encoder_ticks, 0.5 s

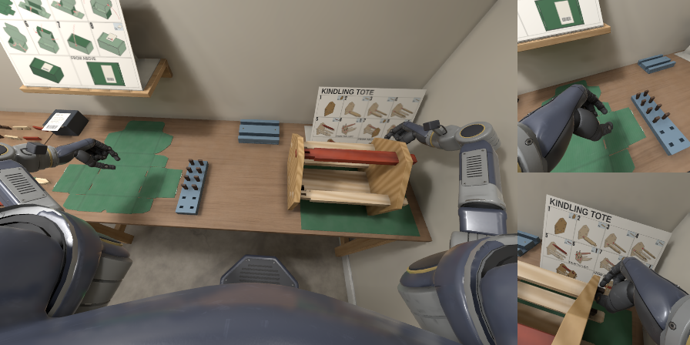R joints 66 55 -57 56 77 -63 -18, 573 -447 1049, 6 40 -92, 100 -7 3, 5, tips 16 33 124, 16 61 125, 7 44 65, -10 41 58, -22 41 52. L joints 76 45 -25 62 65 -97 -34, 415 514 1071, 0 -50 -87, -100 0 0, 9, tips 15 -30 125, 15 -63 126, 6 -44 75, -10 -40 66, -22 -39 60. Torso joints 760. Base. Head 4 60. Camera 100 4 1604, 50 3 -87, 6 -100 0
2798,2673,1403,2687,2925,1335,1845,5,16,33,124,16,61,125,7,44,65,-10,41,58,-22,41,52,2908,2558,1763,2756,2782,947,1660,9,15,-30,125,15,-63,126,6,-44,75,-10,-40,66,-22,-39,60,760,0,0,2048,2088,2731

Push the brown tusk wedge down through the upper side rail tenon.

2805,2674,1410,2696,2933,1325,1832,6,15,32,124,15,62,125,6,44,73,-10,40,63,-21,39,58,2908,2558,1764,2756,2782,947,1660,9,15,-30,125,15,-64,126,6,-43,75,-10,-40,67,-21,-39,60,760,0,0,2048,2086,2730
